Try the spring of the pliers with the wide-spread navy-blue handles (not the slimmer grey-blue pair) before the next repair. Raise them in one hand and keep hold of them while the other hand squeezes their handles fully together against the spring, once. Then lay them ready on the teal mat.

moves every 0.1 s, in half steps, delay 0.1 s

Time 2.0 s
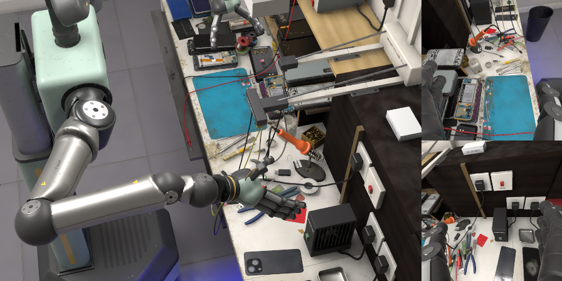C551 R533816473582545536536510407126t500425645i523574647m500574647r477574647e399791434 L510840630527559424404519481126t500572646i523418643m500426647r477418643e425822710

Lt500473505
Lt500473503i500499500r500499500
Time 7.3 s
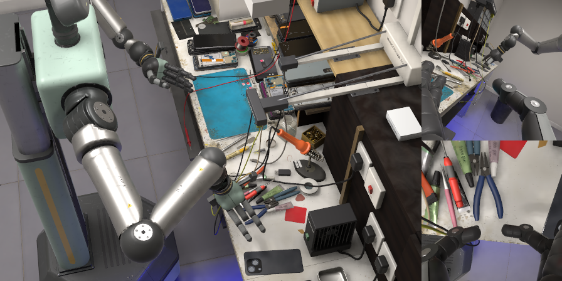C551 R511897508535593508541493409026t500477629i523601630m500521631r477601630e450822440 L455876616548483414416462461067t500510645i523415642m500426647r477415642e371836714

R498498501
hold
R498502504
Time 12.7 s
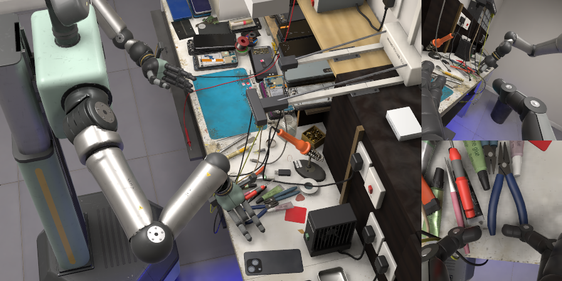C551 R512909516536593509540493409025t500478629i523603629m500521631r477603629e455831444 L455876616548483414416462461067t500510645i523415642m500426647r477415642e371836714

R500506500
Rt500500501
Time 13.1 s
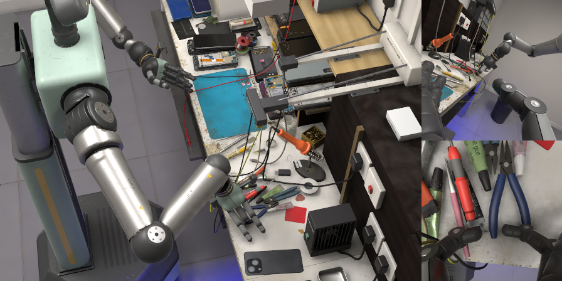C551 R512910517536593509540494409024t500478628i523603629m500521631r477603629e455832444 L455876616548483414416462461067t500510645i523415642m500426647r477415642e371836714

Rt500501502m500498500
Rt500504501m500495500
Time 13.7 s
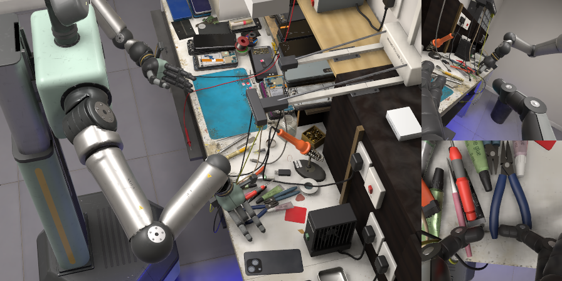C551 R512910517536593510541494409016t500481628i523603629m500516631r477603629e455832444 L455876616548483414416462461067t500510645i523415642m500426647r477415642e371836714

Rt500503501m500495500
Rt500504501m500495500
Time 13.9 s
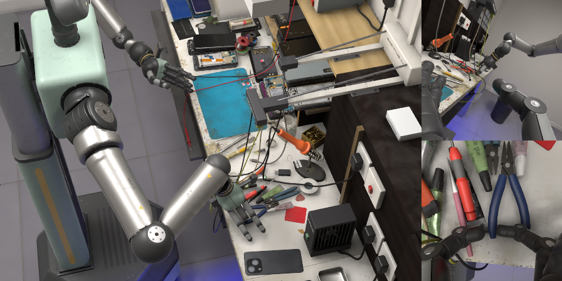C551 R512910517536593510540494409012t500483628i523603629m500512631r477603629e455832444 L455876616548483414416462461067t500510645i523415642m500426647r477415642e371836714

Rm500495500
Rt500504501m500495500
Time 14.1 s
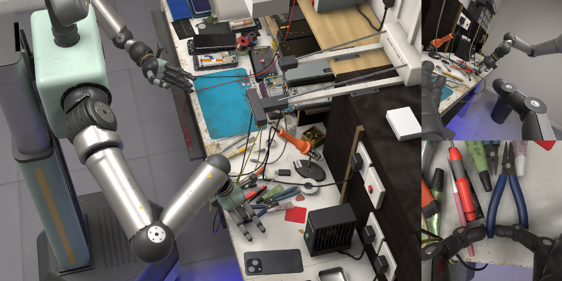C551 R512910517536593510540494409008t500484629i523603629m500510631r477603629e455832444 L455876616548483414416462461067t500510645i523415642m500426647r477415642e371836714

Rt500501499m500496498
Rt500504498i500497502m500492495r500497502
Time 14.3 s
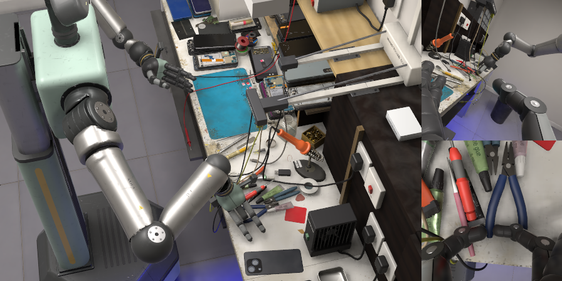C551 R512910517536593510540494409007t500485629i523603629m500509632r477603629e455832444 L455876616548483414416462461067t500510645i523415642m500426647r477415642e371836714

R497506495t500505497i500496504m500491494r500496504
R486502490i500494505m500491495r500495504
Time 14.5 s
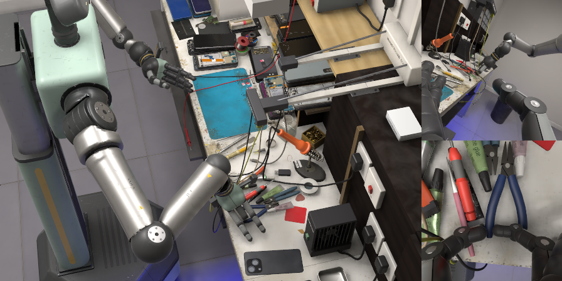C551 R513910517536593509540494409006t500484628i523601631m500509631r477601631e455832444 L455876616548483414416462461067t500510645i523415642m500426647r477415642e371836714

R474500484t500506497i500494505m500490494r500494505
R467500482500498500500t500507497i500494505m500489493r500494505
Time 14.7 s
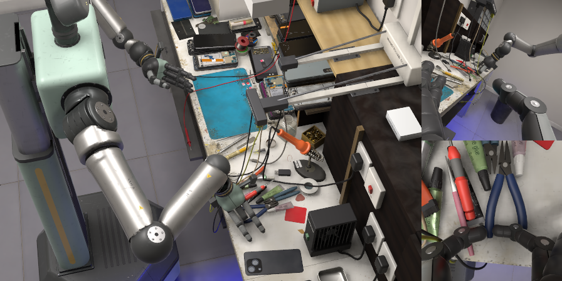C551 R512910516536593509540493409006t500485628i523599633m500509631r477600631e454831444 L455876616548483414416462461067t500510645i523415642m500426647r477415642e371836714

R468500479500496500500i500495504m500488493r500494505
R474498477500492500500
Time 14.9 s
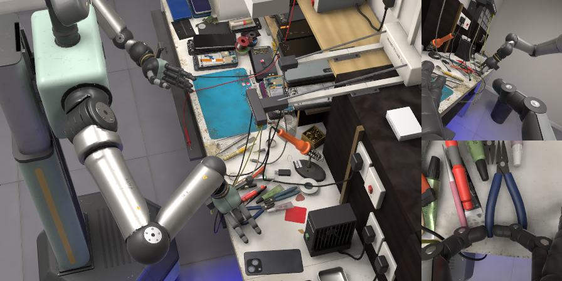C551 R508910514536593509541493409006t500485629i523594636m500508631r477598633e451827441 L455876616548483414416462461067t500510645i523415642m500426647r477415642e371836714

R477500475501488502500t500508496i500499501m500487492
R479500471503486500500m500486491r500496503
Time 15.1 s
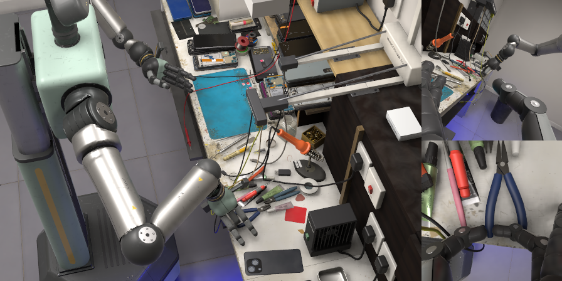C551 R506910512536593509543492410006t500485629i523593638m500508632r477597634e449826440 L455876616548483414416462461067t500510645i523415642m500426647r477415642e371836714

R482500471503486500500
R489502481t500509495i500499501m500484490r500495503
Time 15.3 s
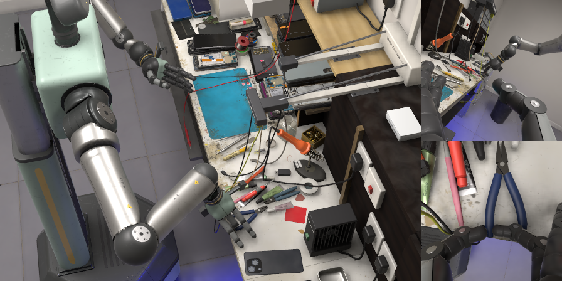C551 R504910509535593511548492413006t500485629i523592638m500508632r477596635e446821438 L455876616548483414416462461067t500510645i523415642m500426647r477415642e371836714

R495502493
Rt500510494i500498501m500483488r500493505
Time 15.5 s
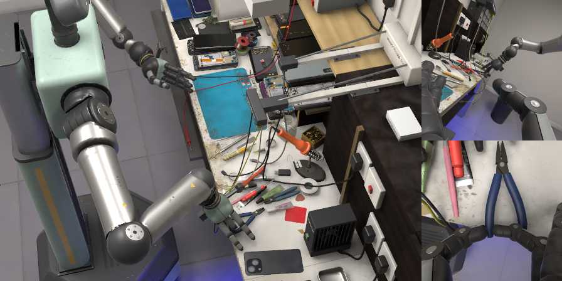C551 R503910507535593512551492415006t500485629i523592638m500508632r477595636e444818436 L455876616548483414416462461067t500510645i523415642m500426647r477415642e371836714

hold
Rt500508496m500488492r500496503
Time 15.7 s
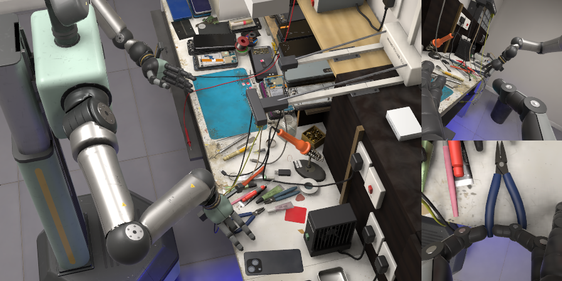C551 R503910507535593512551492415006t500485629i523591639m500508632r477595636e443818436 L455876616548483414416462461067t500510645i523415642m500426647r477415642e371836714

Rt500502499i500501500m500496498r500499501
Rt500499500m500501500
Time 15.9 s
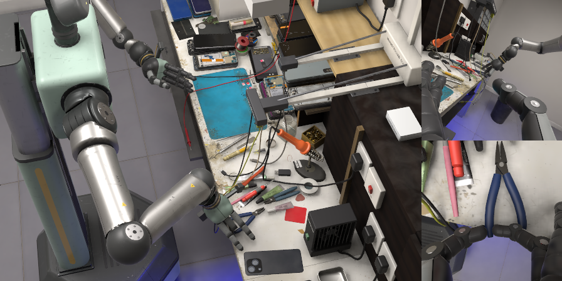C551 R503909507535593512551492415006t500485629i523590639m500508632r477594636e443818436 L455876616548483414416462461067t500510645i523415642m500426647r477415642e371836714

Ri500501500
Rt500498500m500502500r500497502
